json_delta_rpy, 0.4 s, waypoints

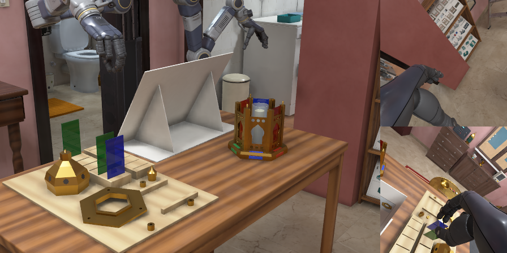R 473 -596 289, 11 -1 -99, 99 -6 11, 14, tips 15 32 124, 23 61 126, 7 62 126, -10 40 66, -22 39 60. L 243 548 172, 0 0 -100, -50 -86 0, 96, tips 15 12 123, 21 -106 124, 4 -106 125, -13 -107 122, -28 -104 102. Base. Camera 1395 -1450 553, -58 75 -33, 79 61 1

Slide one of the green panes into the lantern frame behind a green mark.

{"right": {"position": {"x": -82.7, "y": -69.3, "z": -42.9}, "rotation": {"roll": 0.3, "pitch": 0.4, "yaw": -0.4}, "grip": 0.15, "index": {"index_x": 0.0, "index_y": 0.8, "index_z": 0.0}, "ring": {"ring_x": 0.0, "ring_y": 0.1, "ring_z": -0.2}, "little": {"little_x": 0.7, "little_y": 0.4, "little_z": -0.5}}, "left": {"position": {"x": 0.1, "y": -0.1, "z": -0.5}, "rotation": {"roll": 0.5, "pitch": 0.2, "yaw": -0.5}}, "base": {"forward": 0.1, "left": 0.5, "turn_left": 0.0}}
